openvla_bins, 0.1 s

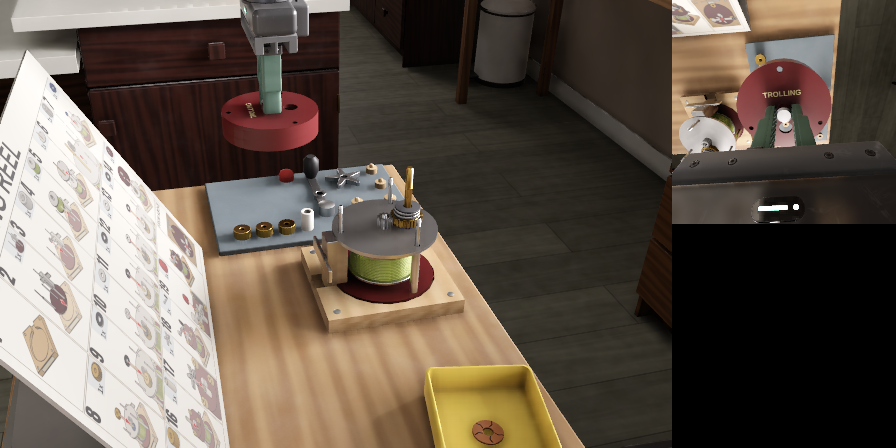R -79 -150 889, -1 85 53, -24 -52 82, 19. Camera 515, 1 -85 -53

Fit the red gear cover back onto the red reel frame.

142 130 112 128 128 128 1
